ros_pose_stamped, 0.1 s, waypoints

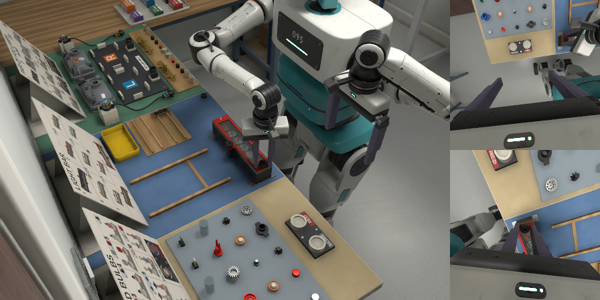R 328 112 905, 0 0 -100, 89 -45 0, 31. L 241 339 1142, 0 0 -100, 0 -100 0, 128. Base. Camera 876 857 1908, -34 -61 -72, -86 51 -2
right_pose: {position: {x: 0.3283, y: 0.1118, z: 0.9053}, orientation: {x: 0.853, y: 0.522, z: -0.003, w: 0.001}}
right_gripper: {position: 0.0306}
left_pose: {position: {x: 0.2406, y: 0.3390, z: 1.1421}, orientation: {x: 1.000, y: 0.000, z: 0.001, w: 0.000}}
left_gripper: {position: 0.1280}
base: {forward: 0.0000, left: 0.0000, turn_left: 0.000}

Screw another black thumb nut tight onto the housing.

right_pose: {position: {x: 0.3281, y: 0.1122, z: 0.9052}, orientation: {x: 0.701, y: 0.713, z: -0.003, w: 0.000}}
